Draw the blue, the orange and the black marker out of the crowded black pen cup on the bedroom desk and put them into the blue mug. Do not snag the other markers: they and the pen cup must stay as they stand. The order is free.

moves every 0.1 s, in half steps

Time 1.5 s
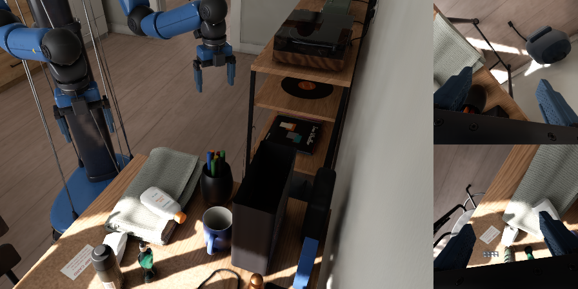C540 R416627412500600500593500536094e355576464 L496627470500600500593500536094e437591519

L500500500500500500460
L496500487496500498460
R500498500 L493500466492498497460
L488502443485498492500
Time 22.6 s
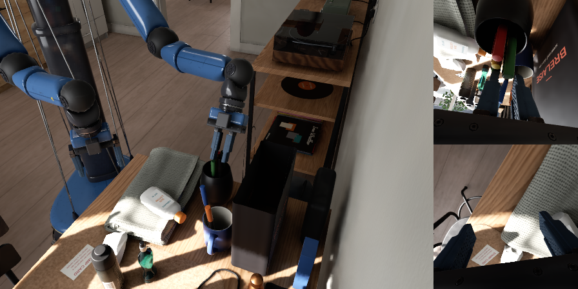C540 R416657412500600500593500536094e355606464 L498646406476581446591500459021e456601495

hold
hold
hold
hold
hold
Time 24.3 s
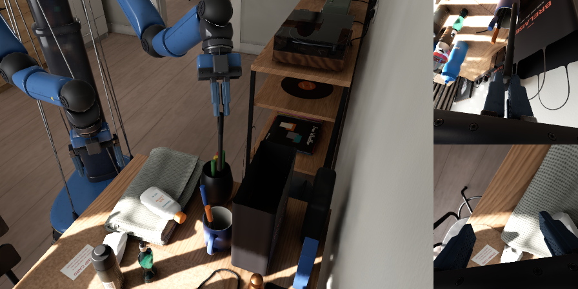C540 R416657412500600500593500536094e355606464 L500604395506579439599503513010e453596487

L511504438491466508500
L512510440490466507500
L512530448491464508500
L510550458491468508500
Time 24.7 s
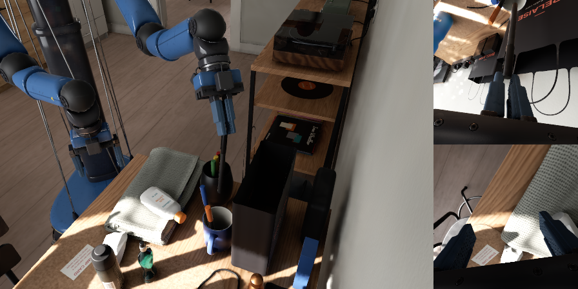C540 R416657412500600500593500536094e355606464 L502607384516576437593510536010e451593482

L506560478494478505500
L504556496497490503500
L503534503
L501512501499500501500
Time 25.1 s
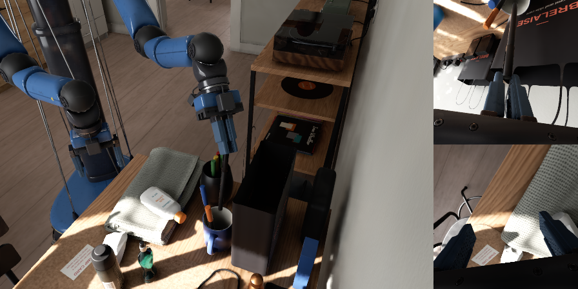C540 R416657412500600500593500536094e355606464 L503618381520575437588514544010e449595483

hold
hold
L499536501
L499574501
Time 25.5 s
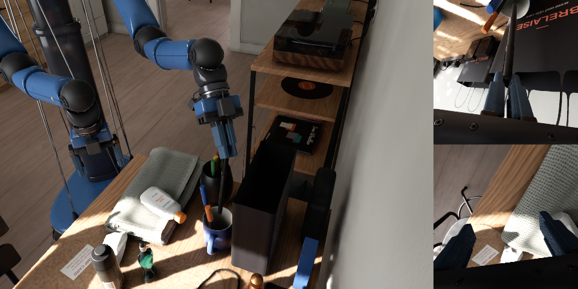C540 R416657412500600500593500536094e355606464 L503621381519575437588515544010e449596483

R500500500 L501594501
L501594501
L500580503
L499556501
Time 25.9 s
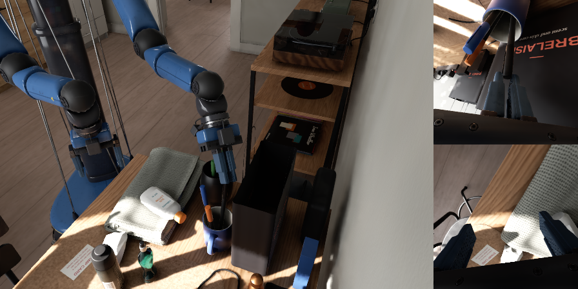C540 R416657412500600500593500536094e355606464 L503641381519575436588515544010e448598485

L499532501
L499514501500500500510
hold
L500500500
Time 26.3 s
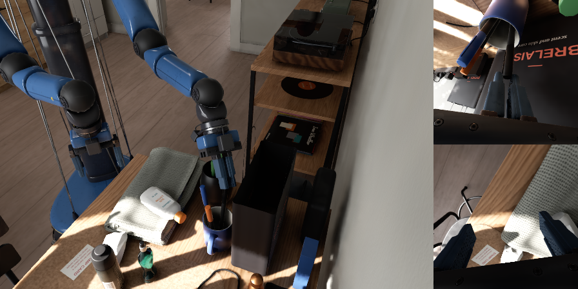C540 R416657412500600500593500536094e355606464 L503646381519575436588515544010e448598485

hold
hold
hold
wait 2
L501476507
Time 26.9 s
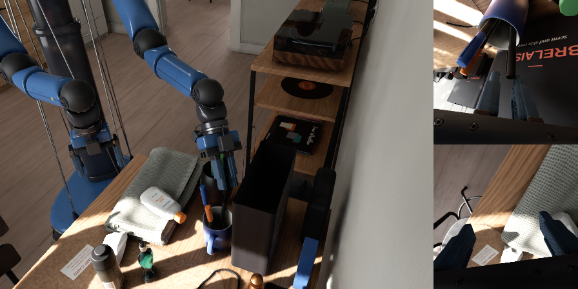C540 R416657412500600500593500536094e355606464 L503646381519575436588515544020e448598485

L504454519500500500539
L506446547
L505446575
L505450591
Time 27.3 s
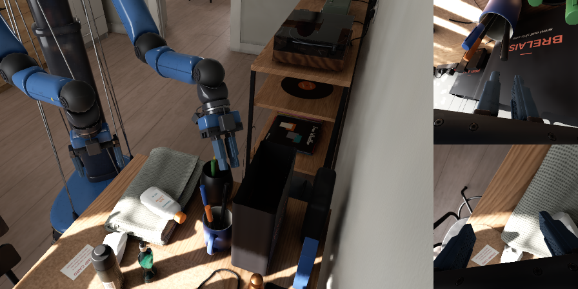C540 R416657412500600500593500536094e355606464 L504635390520575436588515545020e446605492

L505458594
L503468577
L501476554
L502488528
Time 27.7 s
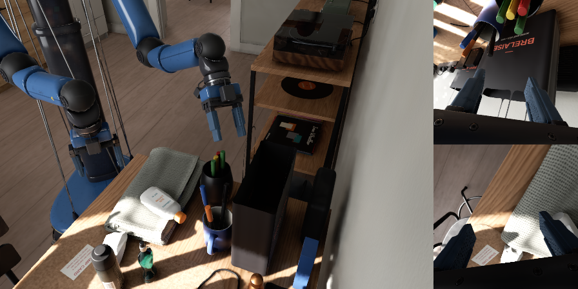C540 R416657412500600500593500536094e355606464 L505627407520575436588515544059e445611501

hold
hold
hold
hold
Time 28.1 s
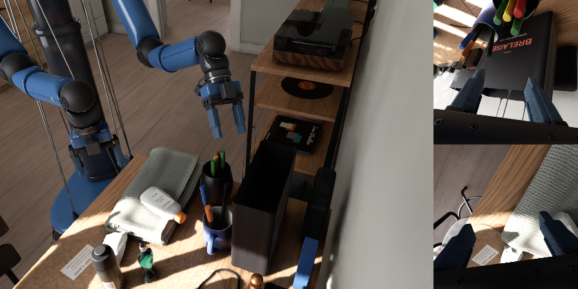C540 R416657412500600500593500536094e355606464 L505627408519575436588515544059e445612502

hold
hold
hold
hold
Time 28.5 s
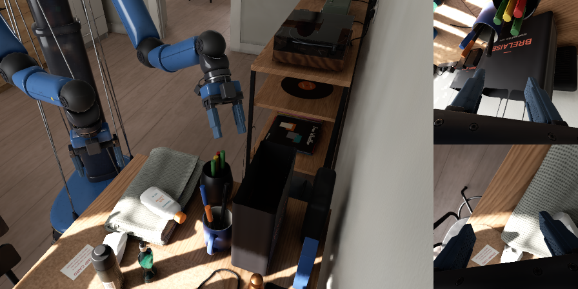C540 R416657412500600500593500536094e355606464 L505627408519575436588515544059e445612502

hold
hold
hold
hold
